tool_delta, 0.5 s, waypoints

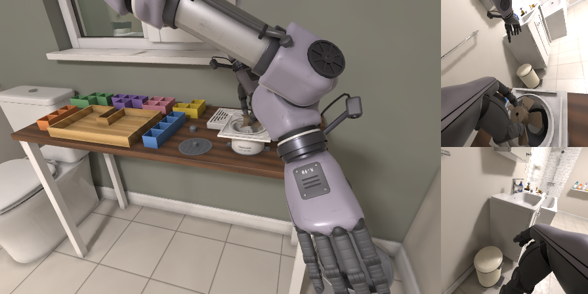R 169 293 223, 43 90 -5, -11 0 -99, 96, tips 15 -12 123, 26 105 124, 5 106 125, -16 106 122, -40 102 103. L 79 315 716, 1 100 0, -49 0 87, 15, tips 13 -26 124, 22 -67 125, 5 -44 65, -12 -41 58, -27 -39 53. Base. Camera 427, -2 51 86, 100 3 0

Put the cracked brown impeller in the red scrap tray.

R500500500t500500500 L421531478500501468486t506480494i498520493m500499497r500499498l500499498 B500500500
